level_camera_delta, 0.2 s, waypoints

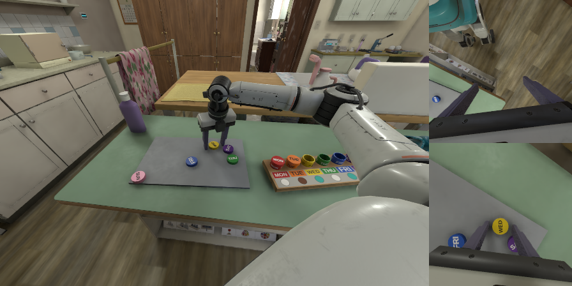R -1 403 471, -7 98 18, 94 0 34, 65. L -392 181 39, 0 100 0, -85 0 -52, 128. Head -32 40. Camera 1364, 0 64 77, 100 0 0

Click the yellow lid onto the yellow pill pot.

R500500500500500500471 L500500500500500500500 E501501
